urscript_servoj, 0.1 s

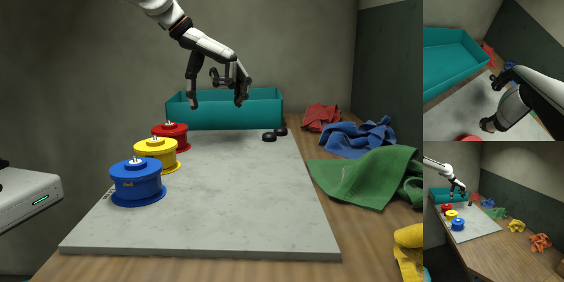R joints -39 10 99 -17 40 -1, 549 410 927, 0 -1 -100, 83 55 -1, 99, tips 21 8 177, 33 130 179, 9 126 178, -14 57 94, -30 56 84. Torso joints 355. Base. Camera 898 -397 1095, -40 87 -30, 92 40 -5
servoj([-0.6849, 0.1823, 1.7202, -0.2890, 0.7002, -0.0146])
rq_move(70)
set_thumb([0.021, 0.008, 0.177])
set_index([0.033, 0.130, 0.179])
set_middle([0.009, 0.126, 0.178])
set_ring([-0.014, 0.057, 0.094])
set_little([-0.030, 0.056, 0.084])
set_torso([0.355])
set_base([0.000, 0.000, 0.0000])

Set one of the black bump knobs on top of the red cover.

servoj([-0.6794, 0.2523, 1.6473, -0.3438, 0.7029, 0.0645])
rq_move(103)
set_thumb([0.021, 0.018, 0.177])
set_index([0.033, 0.121, 0.179])
set_middle([0.009, 0.114, 0.178])
set_ring([-0.014, 0.057, 0.093])
